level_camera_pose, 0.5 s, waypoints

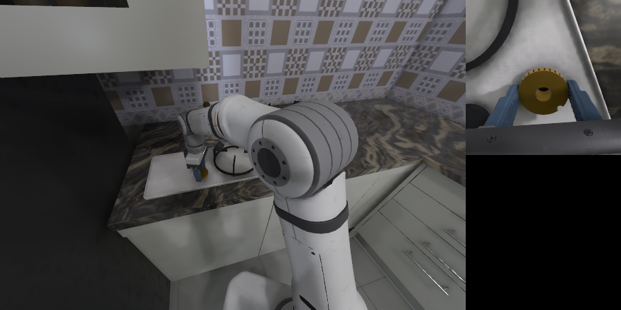R -129 453 438, 0 100 0, -11 0 -99, 58. Camera 479, 0 64 77, 100 0 0
R468613359500600500489500401058

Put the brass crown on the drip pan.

R468610360500600500489500401048
